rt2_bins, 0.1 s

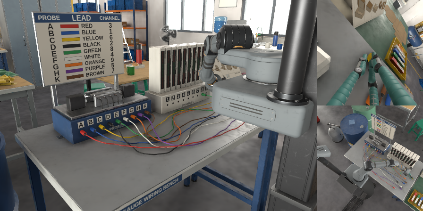R 556 -582 21, 4 -81 -58, 3 -58 81, 18. Base. Camera -257 768 480, 69 -65 -33, -69 -73 0

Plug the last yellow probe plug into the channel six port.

0 127 129 134 128 128 128 255 128 128 128
